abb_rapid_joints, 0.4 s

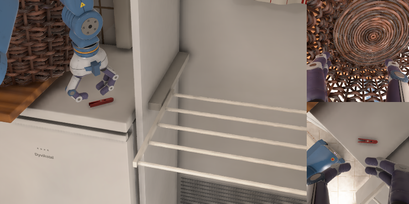R joints 136 -2 115 41 -9 2, 532 -199 72, 22 8 -97, 76 -64 12, 29, tips 0 -24 129, 12 23 131, -12 23 131. L joints 130 0 66 0 -63 90, 659 225 213, 0 0 -100, 0 -100 0, 126, tips 0 75 145, 12 -74 147, -12 -74 147. Torso joints 772. Camera -319 -629 625, 81 26 -52, 29 -96 -2
T_ROB_R: MoveAbsJ [135.9,-1.9,114.9,40.6,-8.8,1.6], vmax, fine, tool0;
T_ROB_R: g_MoveTo 29.2;
T_ROB_R: Set_thumb [0.0,-23.6,129.5];
T_ROB_R: Set_index [11.5,22.7,130.7];
T_ROB_R: Set_middle [-11.5,22.8,130.7];
T_ROB_L: MoveAbsJ [130.3,0.0,65.9,0.0,-63.4,89.9], vmax, fine, tool0;
T_ROB_L: g_MoveTo 126.1;
T_ROB_L: Set_thumb [0.0,75.2,145.4];
T_ROB_L: Set_index [11.5,-74.1,146.5];
T_ROB_L: Set_middle [-11.5,-74.1,146.5];
Set_torso [772.1];

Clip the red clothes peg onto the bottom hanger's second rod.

T_ROB_R: MoveAbsJ [133.6,-5.6,110.6,25.5,-15.0,-2.4], vmax, fine, tool0;
T_ROB_R: Set_thumb [0.0,-24.0,129.6];
T_ROB_R: Set_index [11.5,22.4,130.9];
T_ROB_R: Set_middle [-11.5,22.4,130.9];
T_ROB_L: MoveAbsJ [130.3,-0.1,65.9,0.1,-63.5,90.0], vmax, fine, tool0;
